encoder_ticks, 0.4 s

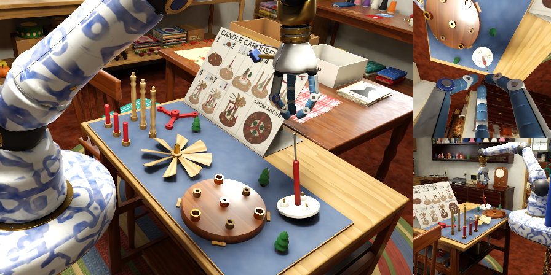R joints -139 -42 -121 78 -48 80 26, 589 -109 259, 6 -20 -98, 99 -10 8, 14, tips 0 -16 146, 12 7 146, -13 7 146. Torso joints 517. Base. Camera 40 -591 606, 48 70 -52, 85 -52 9
472,1569,675,2935,1501,2961,2339,14,0,-16,146,12,7,146,-13,7,146,517,0,0,2048

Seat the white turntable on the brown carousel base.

437,1548,665,2983,1406,2938,2469,30,0,-23,146,20,11,146,-20,11,146,517,0,0,2048
